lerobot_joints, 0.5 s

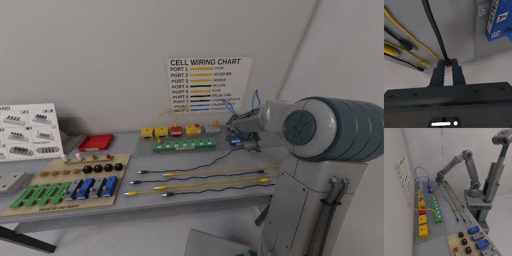R joints 3 19 18 112 -57 62 -45, 543 -44 91, 22 -63 -74, 98 12 18, 13. Torso joints 373. Base. Head 14 37. Camera 8 172 578, 77 20 -61, 25 -97 0
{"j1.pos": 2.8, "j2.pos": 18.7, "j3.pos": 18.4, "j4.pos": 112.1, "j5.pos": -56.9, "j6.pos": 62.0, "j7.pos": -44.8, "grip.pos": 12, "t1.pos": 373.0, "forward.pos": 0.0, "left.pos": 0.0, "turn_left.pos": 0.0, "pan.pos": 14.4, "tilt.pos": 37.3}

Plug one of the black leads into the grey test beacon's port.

{"j1.pos": 2.5, "j2.pos": 16.2, "j3.pos": 21.6, "j4.pos": 101.8, "j5.pos": -39.4, "j6.pos": 65.5, "j7.pos": -40.8, "grip.pos": 0, "t1.pos": 373.0, "forward.pos": -0.1, "left.pos": 0.0, "turn_left.pos": 0.0, "pan.pos": 14.4, "tilt.pos": 37.4}
